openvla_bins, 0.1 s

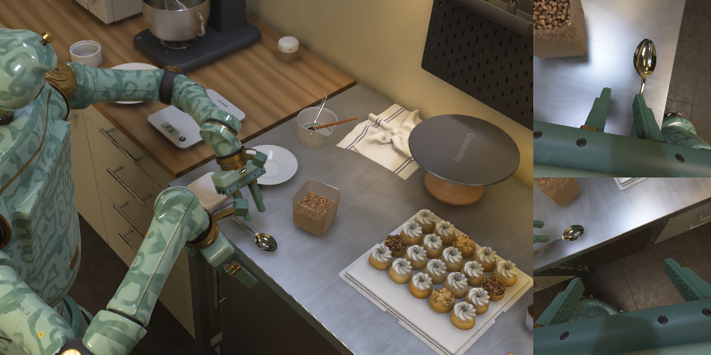R -62 157 1354, 41 47 78, 52 58 -63, 110. L -30 77 1624, 34 87 36, -75 48 -46, 31. Camera 1195, 2 -74 -68

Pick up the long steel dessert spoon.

128 128 128 128 128 128 255 121 130 128 132 130 125 71
